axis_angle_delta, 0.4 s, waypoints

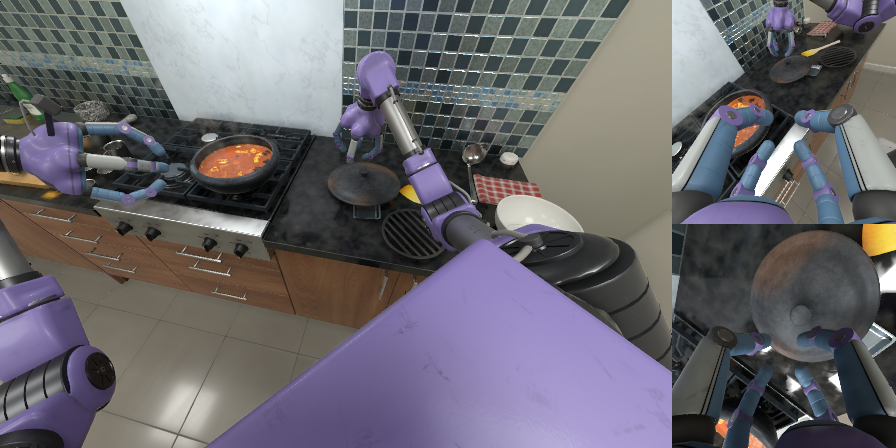R 650 -518 139, 24 -2 -97, -57 81 -16, 57, tips 0 -38 179, 39 0 179, 0 38 179, -38 0 179. L 671 30 288, 2 -86 -50, -87 -26 41, 49, tips 0 35 179, 35 0 179, 0 -34 179, -35 0 179. Camera 84 -44 604, 54 -37 -76, -57 -82 0

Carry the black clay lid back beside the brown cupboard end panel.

right position: -2.5 -3.9 -4.0; rotation: 0.11 0.75 -0.65 4.2; gripper: 5.7; thumb: 0.0 0.0 0.0; index: 0.1 0.0 0.1; middle: 0.0 0.0 0.0; ring: 0.0 0.0 0.0
left position: 0.0 0.0 0.0; rotation: 0.90 0.18 -0.40 0.1; gripper: 5.0; thumb: 0.0 0.0 0.0; index: 0.0 0.0 0.0; middle: 0.0 0.0 0.1; ring: 0.0 0.0 0.0
